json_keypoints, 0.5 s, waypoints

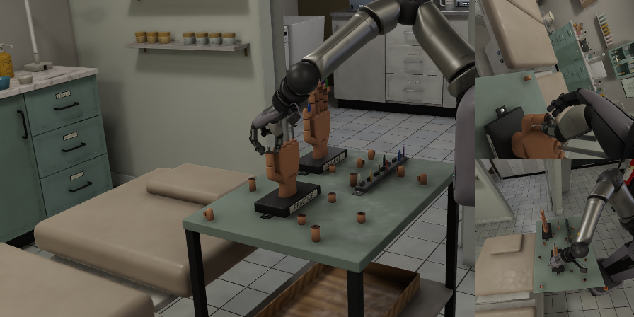R 540 -133 1023, 0 -23 -97, 100 -3 1, 20, tips 12 23 104, 20 55 105, 5 57 105, -9 36 47. Base. Camera 93 1188 1468, 35 -88 -31, -94 -34 -8
{"arm": {"points": [539.6, -105.1, 1139.5, 519.4, -132.1, 1022.5, 559.8, -133.2, 1022.8], "thumb": [12.4, 23.3, 104.5], "index": [19.9, 55.2, 105.1], "middle": [4.8, 57.5, 105.4], "ring": [-8.6, 35.9, 47.3]}, "base": [0.0, 0.0, 0.000]}

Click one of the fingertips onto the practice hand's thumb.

{"arm": {"points": [597.3, -90.2, 1168.6, 568.2, -103.8, 1049.8, 621.5, -114.0, 1050.3], "thumb": [12.4, 16.0, 104.4], "index": [19.9, 62.2, 105.1], "middle": [4.7, 62.4, 105.3], "ring": [-8.6, 33.7, 55.4]}, "base": [-0.1, 0.0, 0.000]}
